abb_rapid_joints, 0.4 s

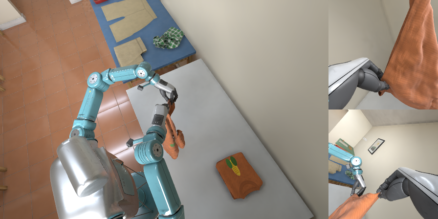R joints 132 26 -72 92 -89 61 -145, 460 34 1424, 34 37 -86, 59 63 50, 0, tips 12 44 124, 21 47 125, 5 52 126. L joints 113 53 -88 86 123 -57 -2, 548 179 1210, -8 -41 -91, -77 61 -21, 0, tips 13 -41 125, 22 -50 125, 3 -52 126. Torso joints 323. Base. Camera 374 -310 2118, 12 46 -88, 87 -47 -12
T_ROB_R: MoveAbsJ [131.8,25.8,-71.8,92.3,-88.7,60.6,-145.1], vmax, fine, tool0;
T_ROB_R: g_MoveTo 0.0;
T_ROB_R: Set_thumb [11.7,43.8,124.3];
T_ROB_R: Set_index [21.3,47.1,124.6];
T_ROB_R: Set_middle [5.2,51.7,126.1];
T_ROB_L: MoveAbsJ [113.1,52.7,-88.4,86.3,123.1,-57.2,-2.1], vmax, fine, tool0;
T_ROB_L: g_MoveTo 0.0;
T_ROB_L: Set_thumb [12.6,-40.6,125.1];
T_ROB_L: Set_index [21.6,-49.8,125.5];
T_ROB_L: Set_middle [2.7,-51.5,125.6];
Set_torso [322.6];
Set_base [0.0,0.0,0.0];

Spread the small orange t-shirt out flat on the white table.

T_ROB_R: MoveAbsJ [131.9,31.2,-74.5,95.0,-94.2,61.9,-137.4], vmax, fine, tool0;
T_ROB_R: g_MoveTo 0.4;
T_ROB_R: Set_thumb [20.6,81.2,102.7];
T_ROB_R: Set_index [17.3,23.2,111.2];
T_ROB_R: Set_middle [5.2,36.4,117.9];
T_ROB_L: MoveAbsJ [122.2,55.4,-93.6,92.4,112.0,-50.2,14.1], vmax, fine, tool0;
T_ROB_L: Set_thumb [20.3,-81.6,102.5];
T_ROB_L: Set_index [17.7,-24.2,110.8];
T_ROB_L: Set_middle [4.7,-37.3,117.7];
